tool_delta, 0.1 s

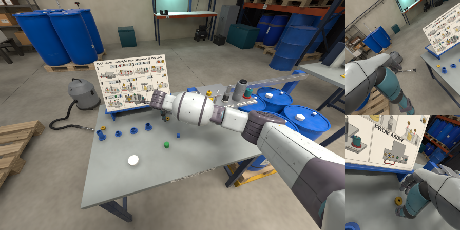R -35 604 624, 2 100 3, 40 -4 92, 52, tips 21 22 153, 33 95 155, 9 94 154. L -649 213 267, 0 100 1, 25 1 -97, 119, tips 21 14 152, 30 -130 154, 6 -130 154. Base. Head -14 44. Camera 647, 0 69 72, 100 0 0

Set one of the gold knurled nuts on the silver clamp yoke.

R501500519500500500485t500506500i500493500m500492500 L500499501t500500500 B500500500
